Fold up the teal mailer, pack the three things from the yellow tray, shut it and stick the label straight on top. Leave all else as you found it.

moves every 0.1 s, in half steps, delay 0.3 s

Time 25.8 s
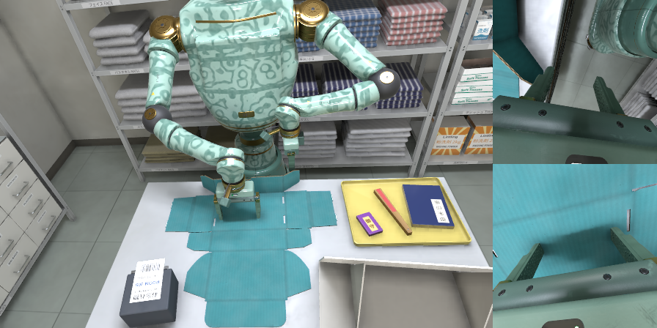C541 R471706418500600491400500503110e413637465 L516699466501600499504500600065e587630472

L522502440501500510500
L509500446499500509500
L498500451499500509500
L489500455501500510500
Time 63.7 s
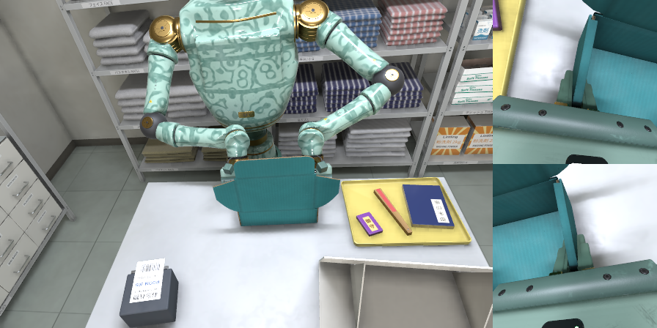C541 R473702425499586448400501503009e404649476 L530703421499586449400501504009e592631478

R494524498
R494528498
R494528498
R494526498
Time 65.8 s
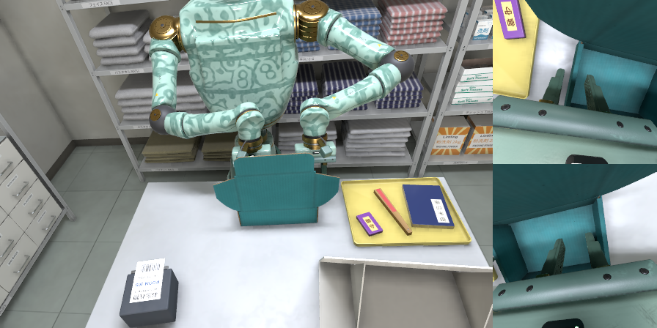C541 R488680425500596474400501502034e418637465 L531681422500595469400501504034e594617472

R502500501
hold
hold
B500504500
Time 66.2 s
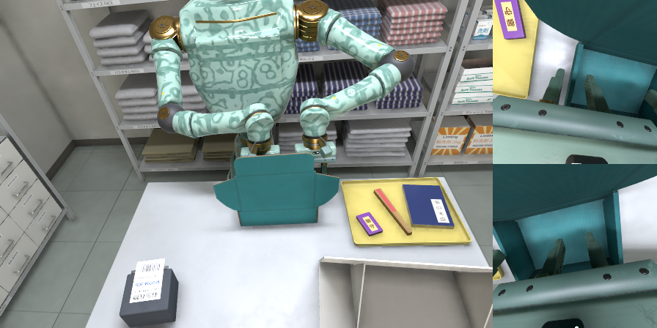C541 R492681425500597477400501502034e425636464 L531681421500595469400501504034e593617472

B500510500
B500517500
B500524500
B499531500
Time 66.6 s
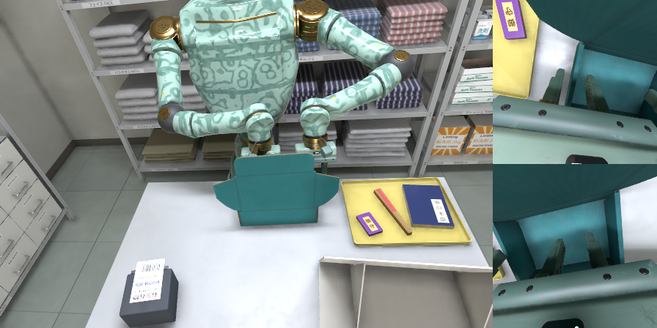C541 R493681424501597476400501502034e425636464 L531680421500595469400502504034e594617472

B499536500
B499541501
B499546501
L502500501 B499549500
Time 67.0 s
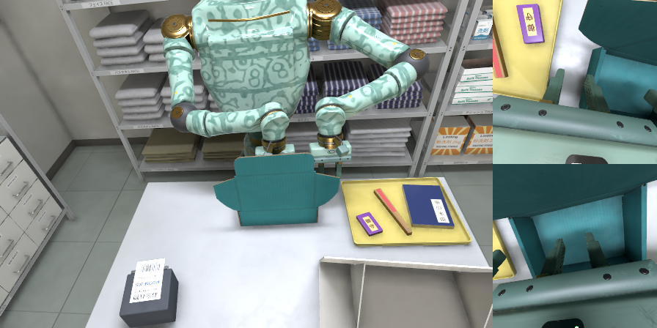C541 R505681424501597477400501502034e435636464 L543681421500595469400502504034e604617472

B500551500
B500553501
B499554501
B499553500
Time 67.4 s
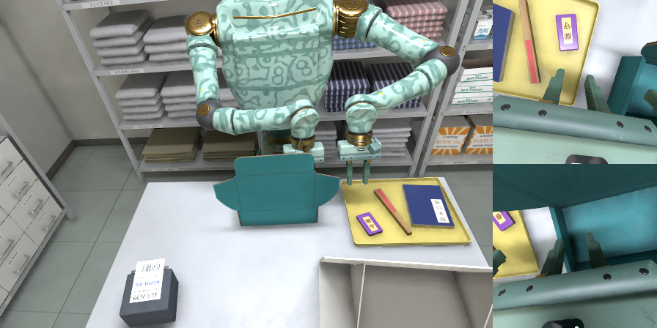C541 R525681424500597476400501502034e455636464 L564681421500595469400501504034e624617471

B499551500
B499548501
B499545501
B500542500
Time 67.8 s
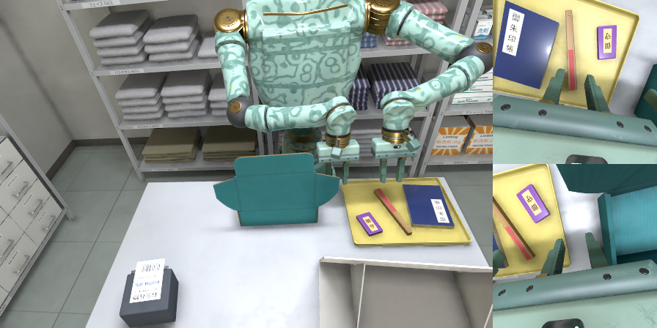C541 R549681423500597476400501502034e479636463 L588681420500595469400501504034e648617471

B500537500
B499531500
B499524500
R496498502 B500517500
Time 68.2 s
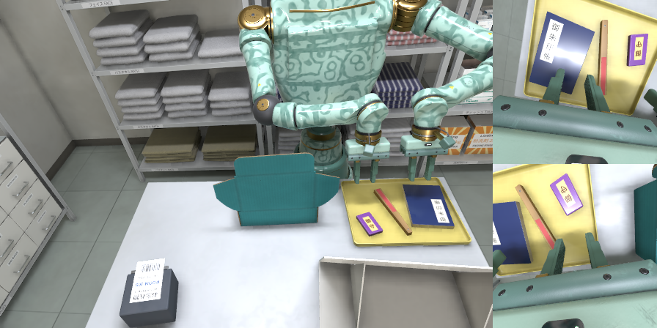C541 R569681423500597476400501502034e499636462 L607681420500595469400501504034e668617471

B500510501
hold
hold
hold
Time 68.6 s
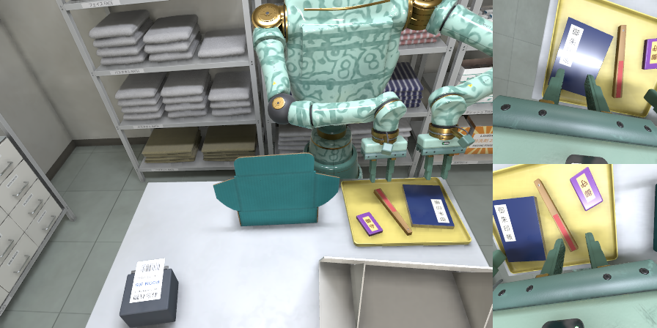C541 R578681422500597476400501502034e510636462 L617681420500595469400501504034e679617470

hold
hold
R500502500 L500502500
R499514502e498510496 L499514502e501526503
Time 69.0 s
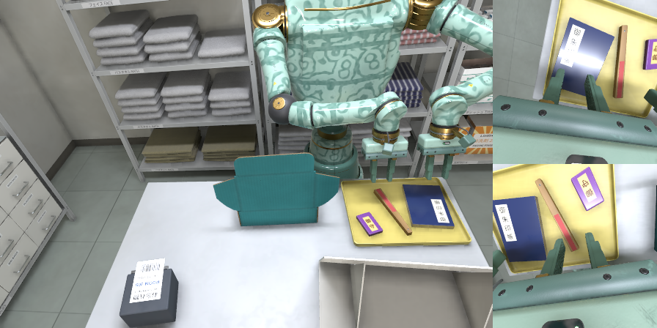C541 R578681422501597476400501502034e511636462 L617681420500595469400501504034e680617471

R499532502e495526490 L499532502e502554504
R500542500e495536485 L502544501e502568504
R501544498e495536485 L501544498e502566501
R500534500e495530482 L500534500500500500500e503558499
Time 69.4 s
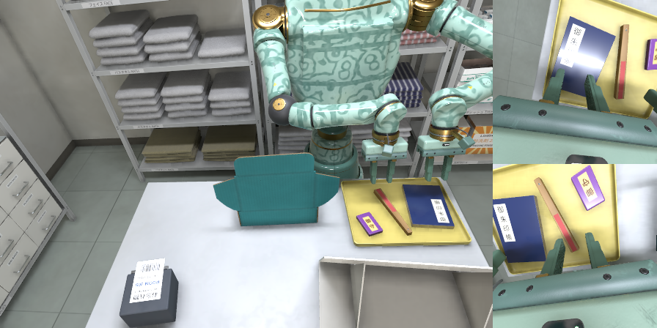C541 R579683423501597476400501502034e511637462 L617683420500595469400501504034e680619471

R499520502e494514484 L499518502e502542501
R499504502e495496490 Le501522503
hold
hold
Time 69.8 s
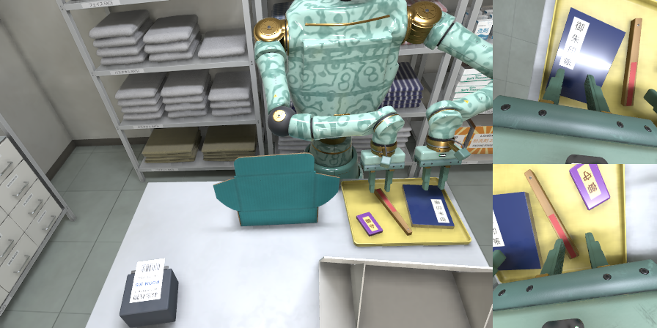C541 R579692422500597477400501502034e510645458 L617692420500595469400501504034e680633471

R500500500
hold
R505502496500496500508 L500500500500506500500
R513506487502486501500 L503498499502516497500
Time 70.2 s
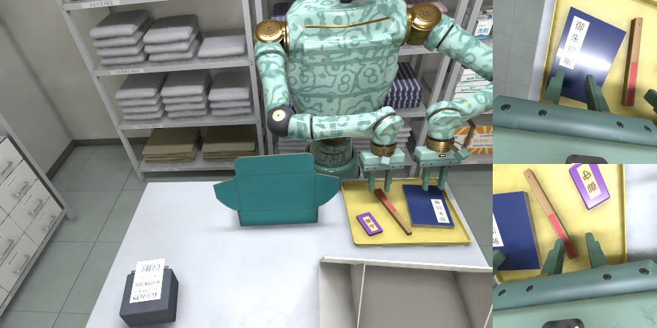C541 R579692423500597476400501502034e509644457 L617692420500595469400501504034e680636472

R525512473504476501500 L504498498503530495500
R534518458504464501500 L503498495505546492500
R535528461503464499500 L504498493508554491500
R525540473503478499500 L504498493508558491500
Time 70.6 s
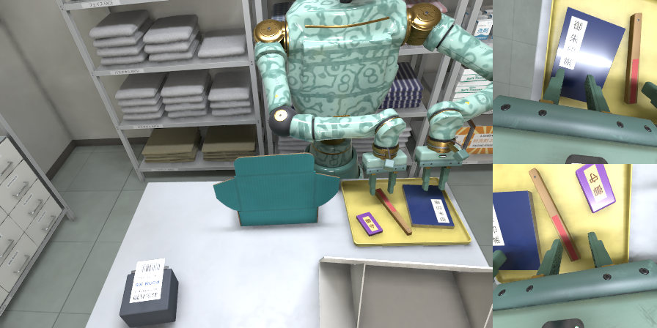C541 R581693420502597478400500494042e511644457 L618692419499595470401503512034e681636472

R511546486500490500500 L504496493507558493500
R505538496 L504496493505556492500
R502526501498500499460 L504498493507558490540
R500510500500500500460 L504498493508558491540
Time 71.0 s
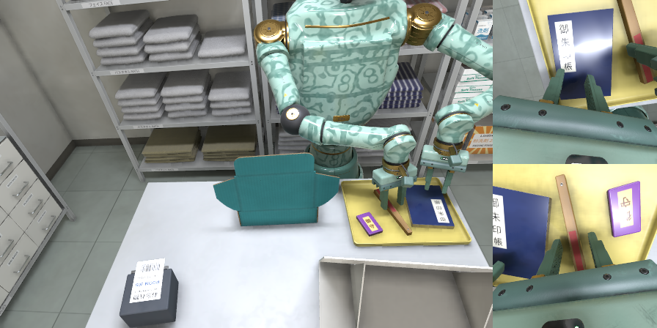C541 R587701413506598481403501475042e519644458 L619692418495597478414507551034e681634471

R498502499500500500471 L504496493508558491540
L505498492507558490540
R499490502 L504498493507556490535
R499466502 L504498493507556490500
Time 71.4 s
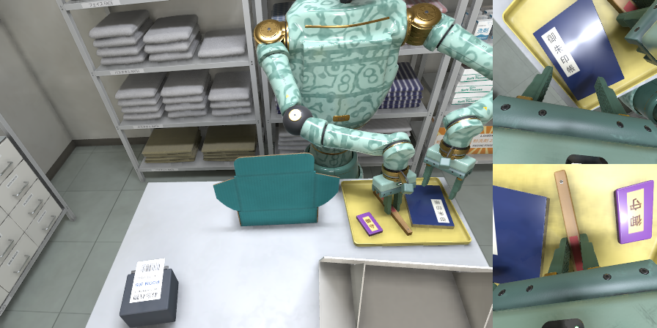C541 R587705412506598481404501474018e521646460 L620691416493599486445508583075e680633470

R494438506 L506498494507556490500
R480416516 L505498496505552492500
R459414533 L503498495504542493500
R436434551 L501498496504530493500
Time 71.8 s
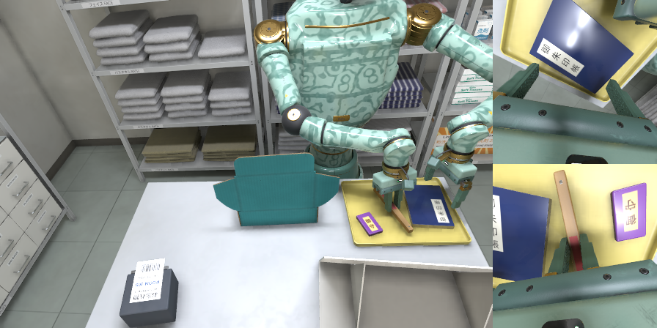C541 R587700413506598481404501474018e520645459 L621691415497600495486505599110e677633466

R419456562502490501500 L501498498503520495500
R413468568502470501500 L500498500501510498500
R410476565502452501500
R402484558502444501500
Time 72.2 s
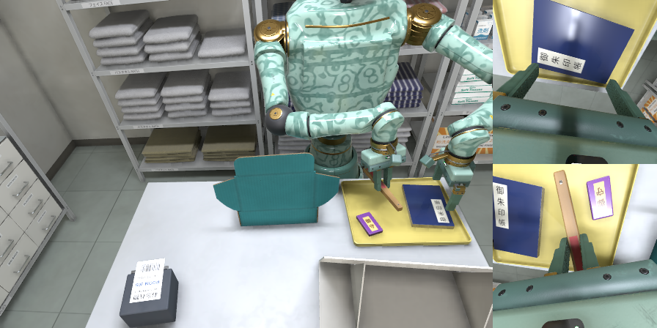C541 R577684421507598480404501473018e508642456 L622691413501600499515501599110e674632464

R395492544502440501500
R390500529503440502500
R386504517502440501500e399508563
R386508510502440501500e408508571
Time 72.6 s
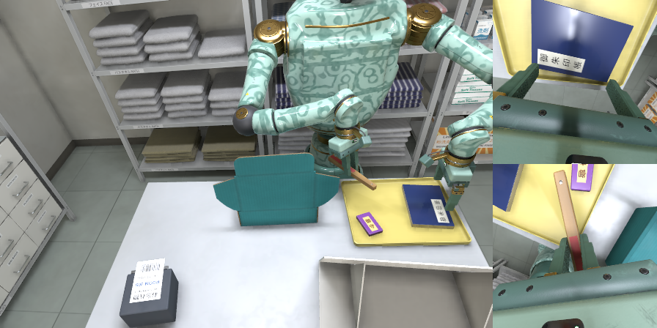C541 R556679433514598483420501441018e483642460 L622691413501600500517500599110e673632463

R383510507501440503500e417500572
R384508506499440502500e426492569
R389508506500442500500e436488566
R399508506502448501500e452486555
